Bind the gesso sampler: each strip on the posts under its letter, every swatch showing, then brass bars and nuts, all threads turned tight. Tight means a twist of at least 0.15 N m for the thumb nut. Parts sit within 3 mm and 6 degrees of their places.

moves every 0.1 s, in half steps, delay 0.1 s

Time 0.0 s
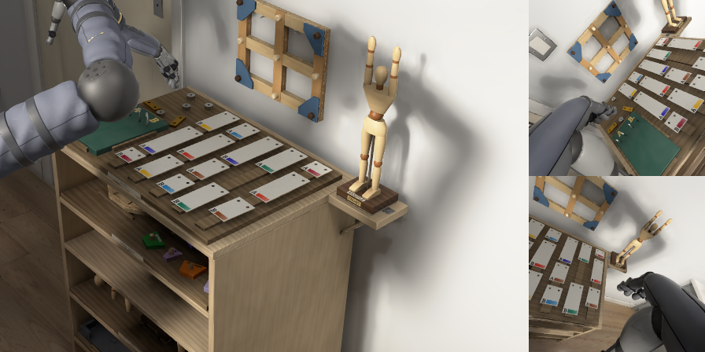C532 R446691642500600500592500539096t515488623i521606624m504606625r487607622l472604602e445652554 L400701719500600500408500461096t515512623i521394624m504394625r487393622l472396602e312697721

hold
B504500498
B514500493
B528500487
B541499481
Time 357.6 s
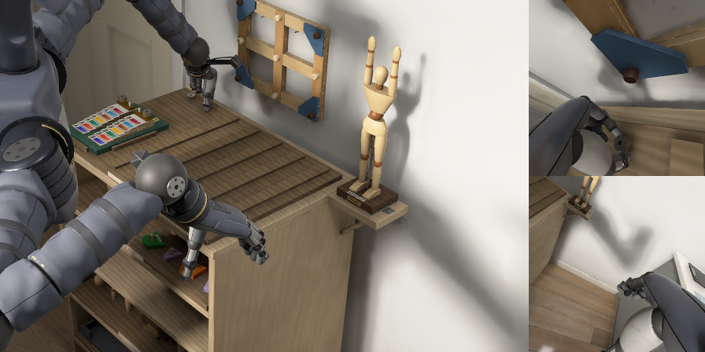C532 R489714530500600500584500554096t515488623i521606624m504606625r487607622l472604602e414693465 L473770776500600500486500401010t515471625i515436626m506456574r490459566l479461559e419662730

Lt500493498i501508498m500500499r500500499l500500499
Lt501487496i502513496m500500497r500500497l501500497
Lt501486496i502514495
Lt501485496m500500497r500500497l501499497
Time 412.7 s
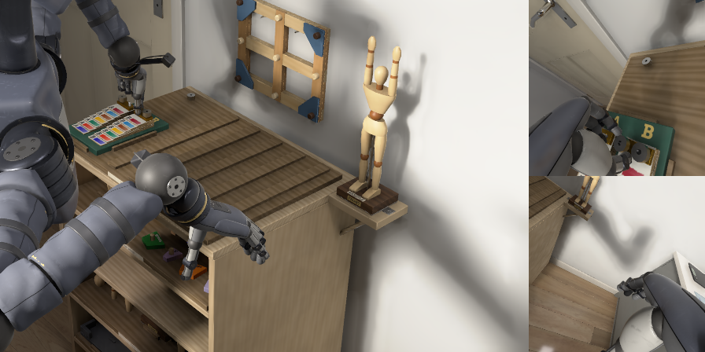C532 R489714530500600500584500554096t515488623i521606624m504606625r487607622l472604602e413693465 L430759748500600500500500400014t516474624i515432625m507457572r491460561l478460556e387644728

Lt500495500i500505500
Lt500495500
L500500500500502500500t500498500i500505500r500500501
Lt500501500i500505500
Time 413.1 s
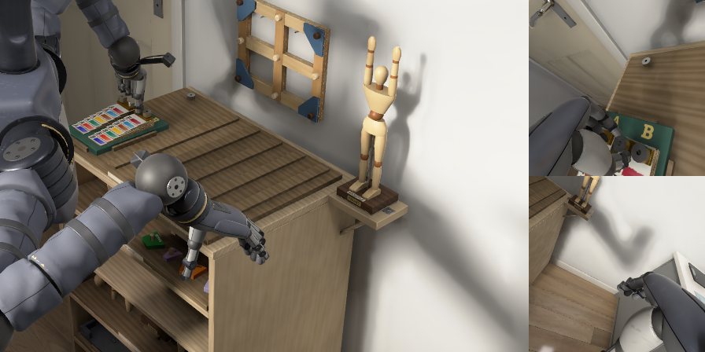C532 R489714530500600500584500554096t515488623i521606624m504606625r487607622l472604602e413693465 L430759748500600500499500400009t515471625i515437626m506457574r490460566l478461560e387644728

Lt500494499i500505499
L501500502500502500500t501486496i502511496m500500498r500500497l501499498
L501500502500534500500t502479493i503517493m500500497
L502498501500578500500t502478493i503518493m500500497r500500497l501499497
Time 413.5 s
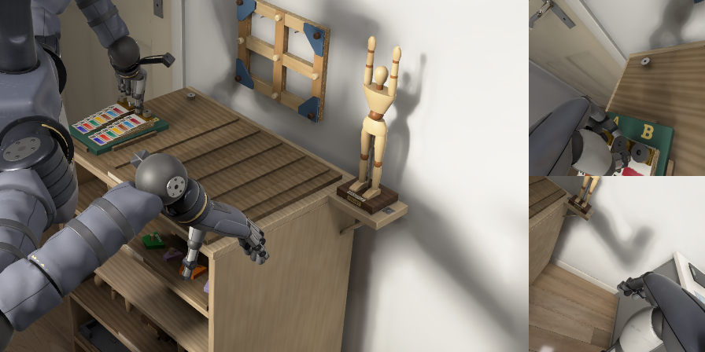C532 R489714530500600500584500554096t515488623i521606624m504606625r487607622l472604602e413693465 L431759748500600500495500400008t515470625i516439625m506457573r490460564l479460559e385643727

L502498501499604498500m500500497r500500497
L502498501499610498500m500500497r500500497l501500498
L502498501502610499500i503516494m500500497r500500497l500500498
L502498501502610499500m500500497r500500497l500500498
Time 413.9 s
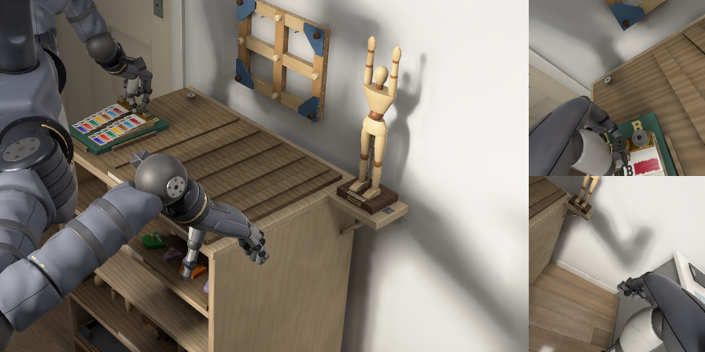C532 R489714530500600500584500554096t515488623i521606624m504606625r487607622l472604602e413693465 L431759748500600499428500431007t515470625i516440625m506456569r490460561l479460556e370644725

L500498500500610500500
L500500500500608500500m500500497r500499497l500499498
L501500502500578500500e457566510
L502498501499534498500t502480493i503518493m500500497l500499498
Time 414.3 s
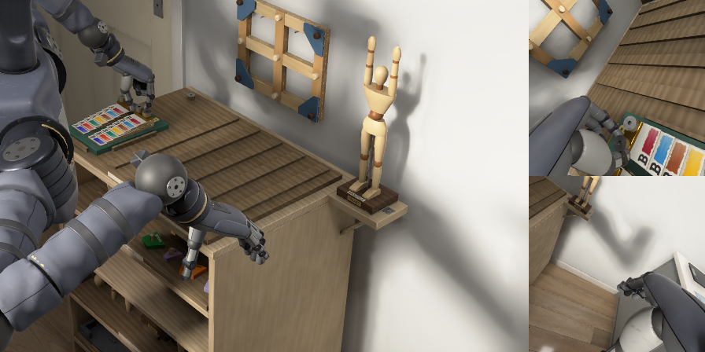C532 R489714530500600500584500554096t515488623i521606624m504606625r487607622l472604602e413693465 L431759748500600500400500503007t516469625i516438625m506456566r490459558l478459553e355658726

hold
Lm500499498r500499499l500499498
hold
hold
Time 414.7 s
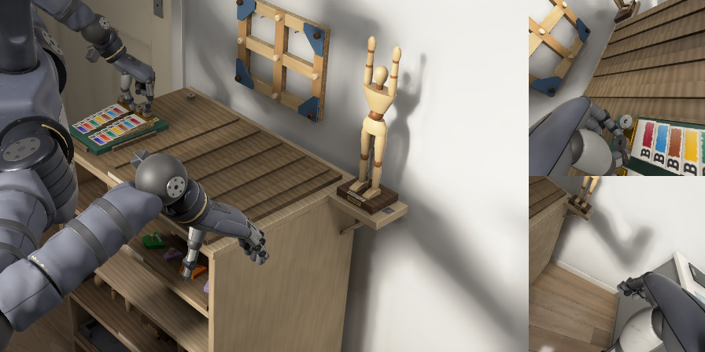C532 R489714530500600500584500554096t515488623i521606624m504606625r487607622l472604602e413693465 L431759748500600500401500511007t516469624i517438625m506455563r490458556l478458551e354660726

Lr499498499
hold
L502498499
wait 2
Lt501487496i501512496
L502498499500492500500t500497499i500503499
L502498499501454502500t500501500i500499500
L500498500500416500500t500502500i500497500
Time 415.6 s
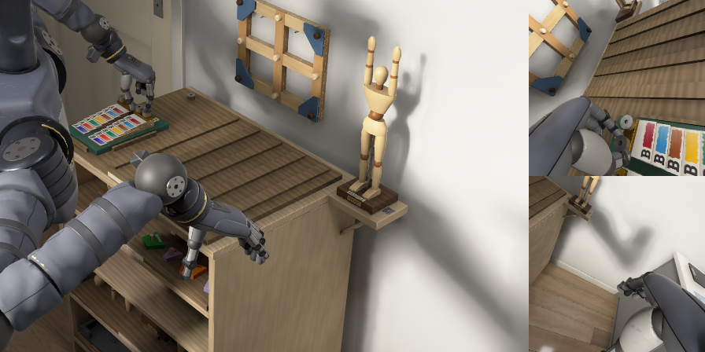C532 R489714530500600500584500554096t515488623i521606624m504606625r487607622l472604602e414693465 L431759748500600500400500504009t516471625i517439625m506455563r489457555l478458551e356656726

L501498498500398500500t500502500i500496500
L502498499500394500500t501502500i500497500e593434496
L500502500500394500500
L496502501500392500500e583482507
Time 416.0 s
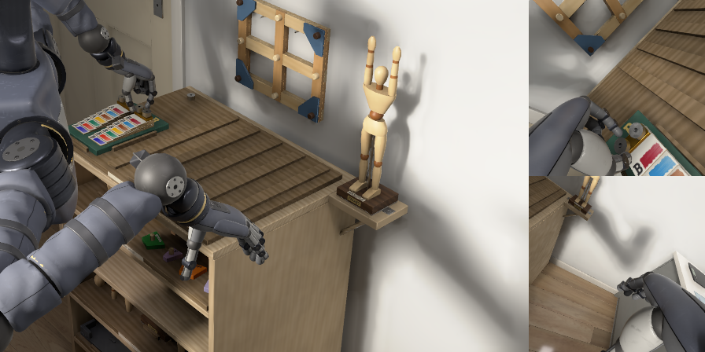C532 R489714529500600500584500554096t515488623i521606624m504606625r487607622l472604602e414693465 L431759748501600499425500434015t516474625i517434625m506455563r489457555l478458551e373642724

L496502501501390502500
L496502501501392502500m500501503r500501502l500501501
L498502499501426502500i499499500m500500506r501504504l501503503e534520515
L498500499501470502500t499500500m500500506r500501505l501503504
